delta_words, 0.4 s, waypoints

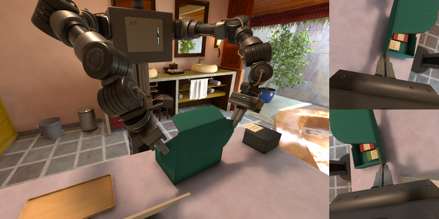R -6 280 358, 44 87 23, 46 0 -89, 2. L 266 280 509, -43 87 -24, -49 0 87, 2. Base. Camera 455, 0 39 92, 100 1 0

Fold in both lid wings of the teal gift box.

R left 5 up 1 away 11 cw 13 close 2 L left 7 away 9 ccw 14 close 2 B500500500
